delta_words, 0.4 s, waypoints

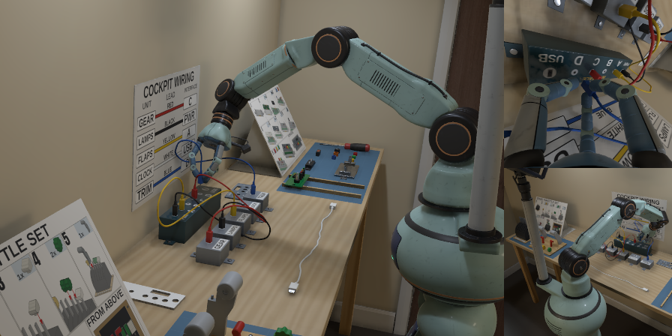R -97 522 1654, -25 79 -56, -36 -61 -71, 17, tips 0 -24 146, 12 4 145, -12 4 145. Base. Camera 636, 2 29 96, 100 -7 0

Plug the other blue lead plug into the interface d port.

R right 1 down 11 away 4 close 15i490499496m510498495 B500500500
